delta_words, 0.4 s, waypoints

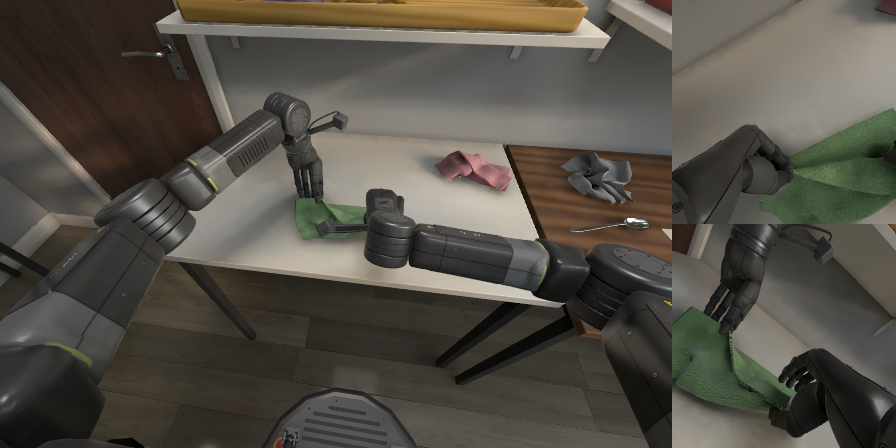R 79 488 400, 4 95 32, 11 -32 94, 36, tips 15 21 124, 21 72 125, 4 72 125, -12 73 122, -28 74 110. L -52 495 481, 13 84 -53, -7 -53 -85, 0, tips 14 -41 125, 20 -50 125, 4 -51 125, -13 -47 121, -27 -49 110. Base. Head 8 46. Camera 535, -1 78 62, 100 1 0

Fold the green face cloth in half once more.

R right 2 up 8 away 9 tipaway 6 tipright 1 close 1t500501500i500500500m500500500r500500500l500500500 L right 0 tipaway 0t505467484i499518492m501509495r500499500l500500500 B500500500 E501500
